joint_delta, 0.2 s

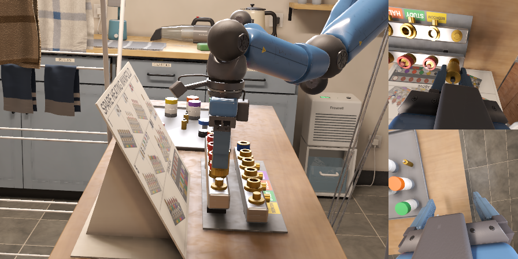R joints 17 12 119 6 -111 -13, 518 -323 953, 34 0 -94, 0 -100 0, 94. L joints 45 56 50 0 -106 130, 528 670 989, 0 0 -100, 8 100 0, 33. Torso joints 667. Base. Camera 581 1742 1338, 0 -96 -27, -100 -1 5

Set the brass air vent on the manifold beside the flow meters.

L500496501500504500467 B500500500
